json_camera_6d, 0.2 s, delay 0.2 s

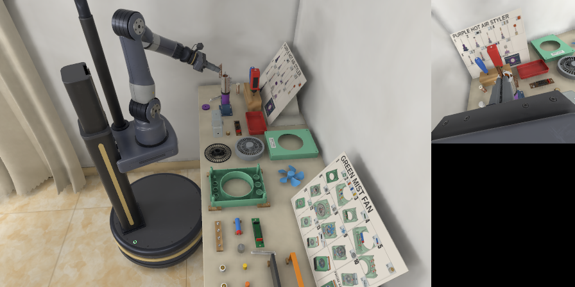R 8 -369 1490, 88 31 36, 6 68 -73, 2. Base. Camera 1764, -3 -73 -68
{"arm": {"position": [0.008, -0.369, 1.490], "rotation": [0.478, -0.658, -0.582, 0.057, 0.684, -0.727], "gripper": 0.002}, "base": [0.000, 0.000, 0.000]}

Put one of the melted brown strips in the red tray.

{"arm": {"position": [0.017, -0.412, 1.438], "rotation": [0.538, -0.615, -0.577, -0.004, 0.682, -0.731], "gripper": 0.000}, "base": [0.000, 0.000, 0.000]}
